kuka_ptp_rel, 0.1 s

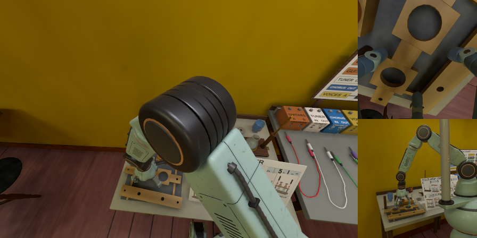R joints -54 40 112 -16 24 -107, 244 376 803, 0 0 -100, -100 8 0, 91, tips 0 -53 146, 46 27 146, -46 26 147. Torso joints 274. Base. Head 6 52. Camera 47 218 1516, 61 6 -79, 10 -99 0

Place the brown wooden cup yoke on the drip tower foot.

PTP_REL {A1 0.12, A2 1.15, A3 -0.21, A4 -0.64, A5 -0.92, A6 0.57}
GRIP(91.2)
